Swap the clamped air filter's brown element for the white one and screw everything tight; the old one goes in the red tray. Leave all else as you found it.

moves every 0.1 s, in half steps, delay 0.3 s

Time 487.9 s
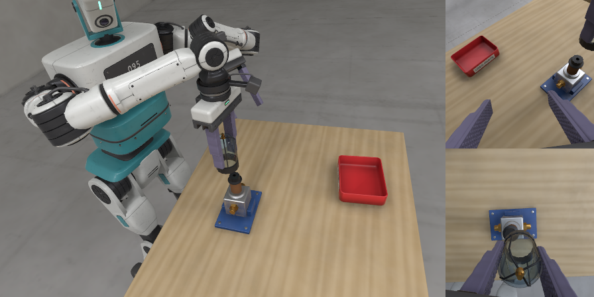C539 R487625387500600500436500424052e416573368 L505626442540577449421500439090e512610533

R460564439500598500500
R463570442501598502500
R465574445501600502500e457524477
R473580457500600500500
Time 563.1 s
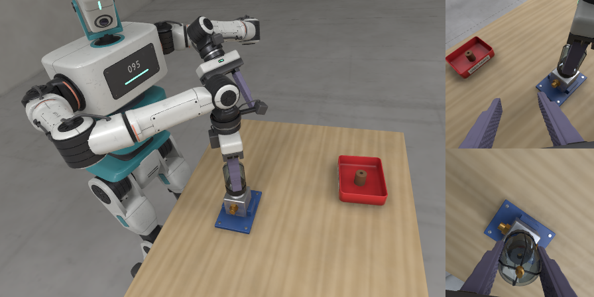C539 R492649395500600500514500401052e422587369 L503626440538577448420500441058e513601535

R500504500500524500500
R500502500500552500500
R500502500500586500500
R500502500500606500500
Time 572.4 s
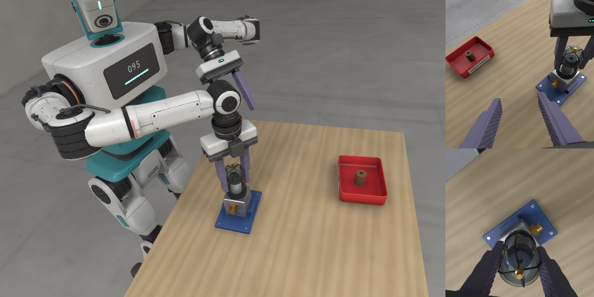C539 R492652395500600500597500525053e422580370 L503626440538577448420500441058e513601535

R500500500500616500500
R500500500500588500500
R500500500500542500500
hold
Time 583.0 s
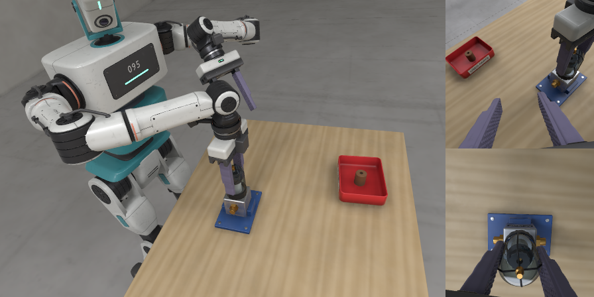C539 R492653395500600500558500581052e422582370 L503626440538577448419500441058e513601535

R500500500500616500500
R500500500500608500500
R500500500500592500500
R500500500500576500500
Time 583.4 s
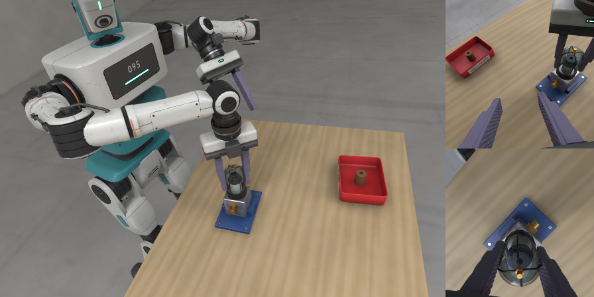C539 R492653395500600500600500506052e422580370 L503626440538577448420500441058e513601535

R498500501500564500500
R498500496500550500500
R495500493500528500500
R497500497
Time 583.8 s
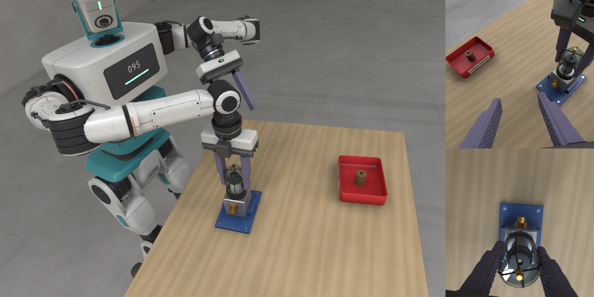C539 R493653396500600500587500451053e422579371 L503626440538577448420500441058e513601535

hold
hold
R497500499500504500538
hold
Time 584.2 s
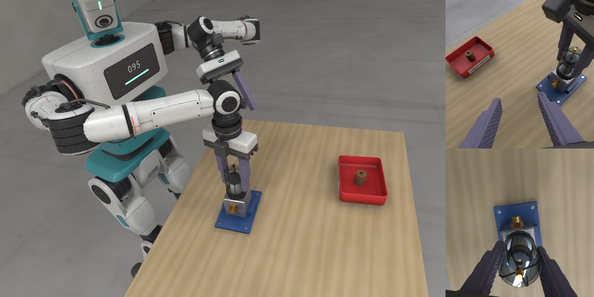C539 R493653396500600500582500443052e422579371 L503626440538577448419500441058e513601535

hold
hold
R500500500500502500500
hold
R500486500500494500500
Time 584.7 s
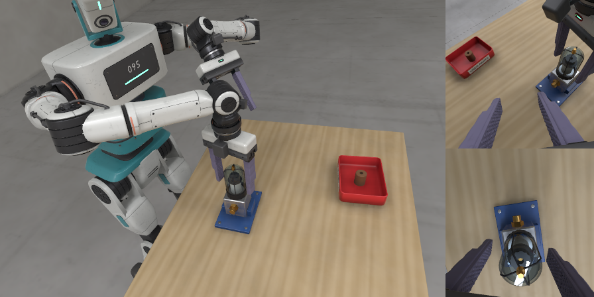C539 R492653395500600500581500442090e422579371 L503626440538577448419500441058e513601535

R500464500500484500500
R500438500500472500500
R500420500500462500500
R502408499497458497500
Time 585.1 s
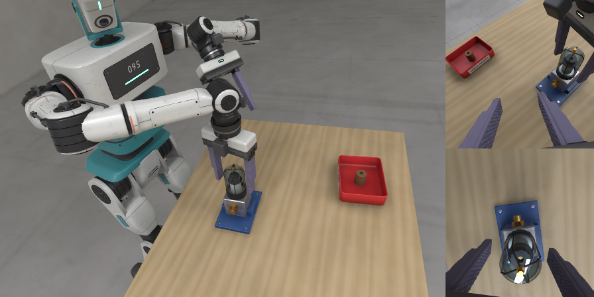C539 R492649395500600500584500446090e421578371 L503626440538577448419500441058e513601535

R503408497492458491500
R496418486487458486500
R484436468483456486500
R468460448480454485500e434478464
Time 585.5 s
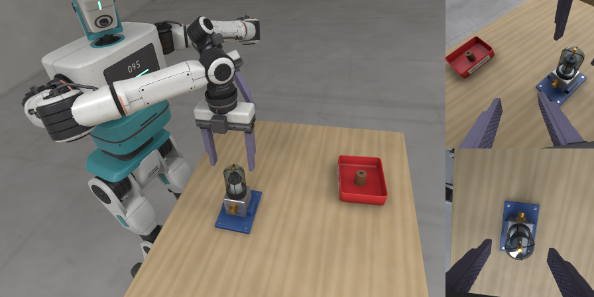C539 R493630395504600497597496474090e419570372 L503626440538577448420500441058e513601535

R455482432480456485500e415494450
R446494423479458487500e408508449
R446496421477458488500
R446496423475460489500
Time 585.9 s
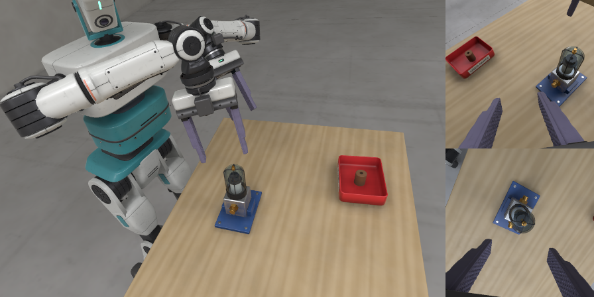C539 R486620385519597487598483510090e405565364 L503626440538577448419500441058e513601535

R446496423474462492500
R453496433475466493500
R467498451481474495500
R480500469488486499500
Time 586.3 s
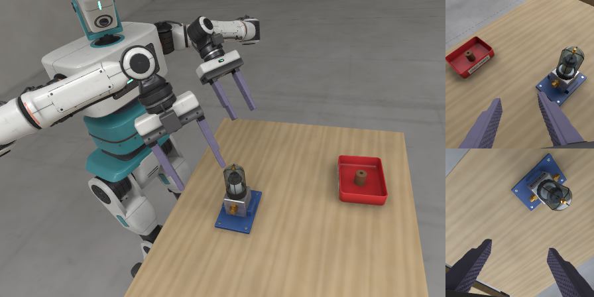C539 R474619367533592477588479544090e383570355 L503626440538577448419500441058e513601535

R493500488
hold
R501500502500500500500
hold
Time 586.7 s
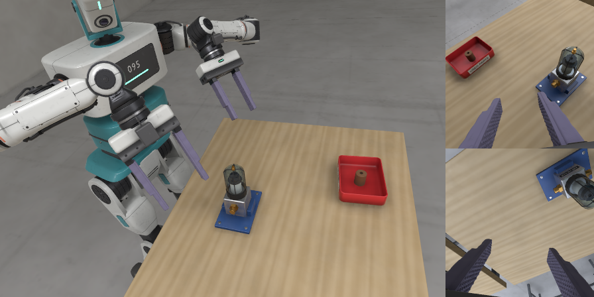C539 R469618359539588473581482556090e373574353 L503626440538577448419500441058e513601535

hold
hold
hold
R500502500
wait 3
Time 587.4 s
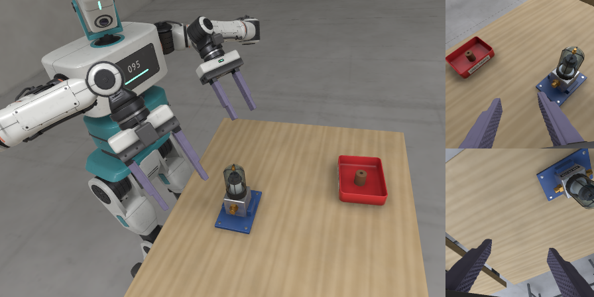C539 R469618360539588473581482556090e373574353 L503626440538577448420500441058e513601535

hold
hold
hold
hold
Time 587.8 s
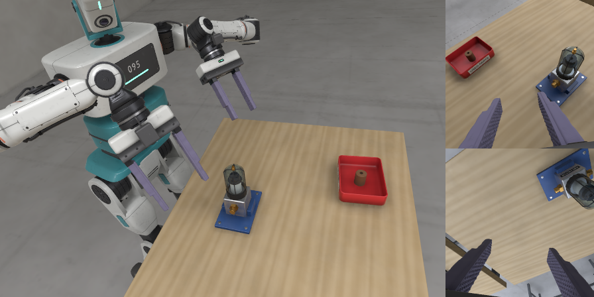C539 R469619360539588473581482556090e373574353 L503626440538577448419500441058e513601535

hold
hold
hold
hold
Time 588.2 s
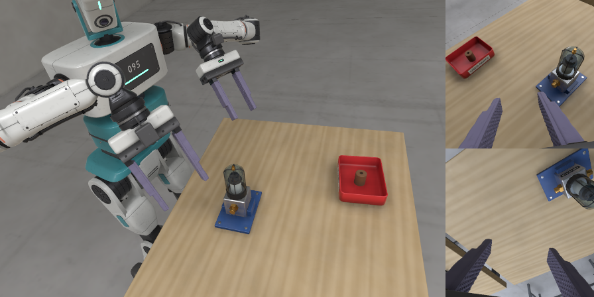C539 R469619360539588473581482556090e373574353 L503626440538577448419500441058e513601535

done
